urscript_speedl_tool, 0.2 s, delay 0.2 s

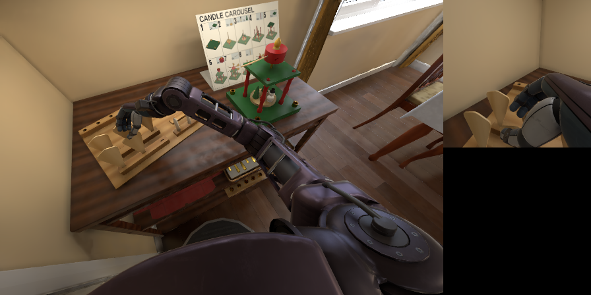R -275 338 274, -51 71 -48, -77 -13 63, 24, tips 13 21 105, 18 57 105, 3 58 105, -10 58 103, -23 59 92. Base. Camera 484, 0 84 54, 100 0 0

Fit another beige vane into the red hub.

speedl(in_tool([-0.074, -0.009, 0.077, 0.00, 0.00, 0.00]), a=5)
rq_move(206)
set_thumb([0.000, 0.026, 0.000])
set_index([0.000, -0.020, 0.000])
set_middle([0.000, -0.020, 0.000])
set_ring([0.000, -0.030, 0.000])
set_little([0.000, -0.022, 0.000])
set_base([0.000, 0.000, 0.00])
